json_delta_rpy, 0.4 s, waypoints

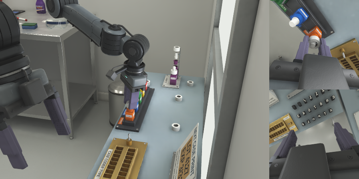R 380 -274 271, 34 0 -94, 0 -100 0, 94. L 286 198 90, -11 2 -99, 82 -56 -10, 27. Base. Camera 713 -544 586, -43 78 -46, 87 49 1

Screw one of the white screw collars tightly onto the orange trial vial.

{"right": {"position": {"x": -0.1, "y": 0.0, "z": 0.0}}, "left": {"position": {"x": -1.8, "y": 0.3, "z": -3.6}, "rotation": {"roll": 0.0, "pitch": -0.2, "yaw": -0.1}, "grip": 0.16}, "base": {"forward": 0.0, "left": -0.1, "turn_left": 0.0}}
